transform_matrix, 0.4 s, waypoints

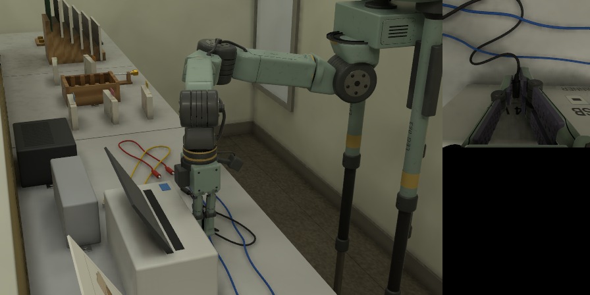R 726 297 62, -1 0 -100, -2 100 0, 10. Base. Camera 1048 1262 666, -32 -86 -39, -94 35 1
matrix: -1.000 -0.017 -0.012 0.726 -0.017 1.000 -0.002 0.297 0.012 -0.002 -1.000 0.062; gripper: 0.010
base: 0.000 0.000 0.000

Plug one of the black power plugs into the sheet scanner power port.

matrix: -0.999 -0.018 0.033 0.733 -0.018 1.000 0.000 0.297 -0.033 -0.001 -0.999 0.061; gripper: 0.000
